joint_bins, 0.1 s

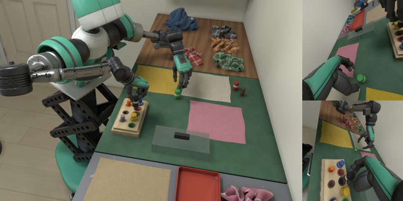R joints -30 115 55 131 121 -49 -18, 392 -105 959, -1 0 -100, 30 95 0, 18, tips 15 30 124, 24 63 125, 6 62 125, -10 43 56, -22 41 51. L joints 64 55 -38 127 68 -83 23, 479 139 934, 0 1 -100, -82 57 0, 45, tips 15 -17 124, 24 -77 125, 6 -77 125, -10 -40 66, -21 -39 60. Torso joints 168. Base. Camera 889 -875 1643, -38 70 -60, 86 51 5

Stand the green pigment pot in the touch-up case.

128 127 128 128 128 128 128 8 128 128 128 128 128 128 128 128 128 128 128 128 128 128 128 128 127 128 128 128 127 128 121 128 128 128 128 128 128 128 128 128 128 128 128 128 128 128 128 128 128 128
